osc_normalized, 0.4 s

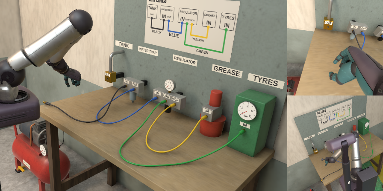R 451 222 135, 10 39 -91, 97 -24 0, 15, tips 15 26 124, 15 69 125, 7 43 74, -10 40 66, -22 39 59. Base. Camera -236 -1184 684, 61 70 -36, 77 -64 6

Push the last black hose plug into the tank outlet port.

[-0.303, 0.134, -0.289, 0.018, 0.002, 0.529, 0.67, 0.000, 0.000, 0.000, 0.000, 0.000, 0.000, 0.000, 0.000, 0.000, 0.000, 0.000, 0.000, 0.000, 0.000, 0.000, 0.000, 0.000, 0.000]
